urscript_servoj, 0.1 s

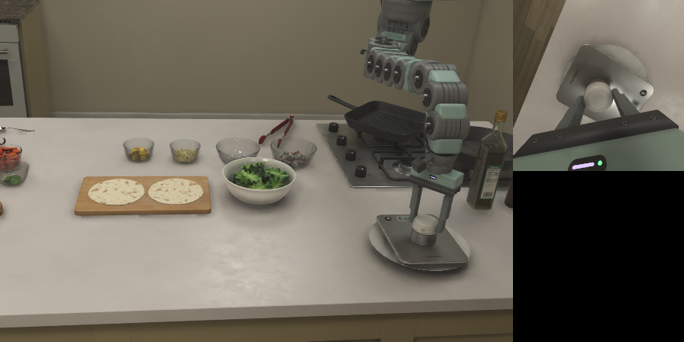R joints -35 32 -20 2 4 -34 47, 387 611 94, 0 1 -100, 50 -87 0, 61. Torso joints 281. Base. Camera 1275 1622 831, -35 -83 -44, -93 36 6
servoj([-0.6189, 0.5569, -0.3538, 0.0404, 0.0657, -0.6013, 0.8208])
rq_move(114)
set_torso([0.281])
set_base([0.000, 0.000, 0.0000])

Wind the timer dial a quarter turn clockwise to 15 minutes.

servoj([-0.6017, 0.5395, -0.3660, 0.0577, 0.0303, -0.6112, 1.1537])
rq_move(152)
set_torso([0.280])
set_base([0.000, 0.000, -0.0003])
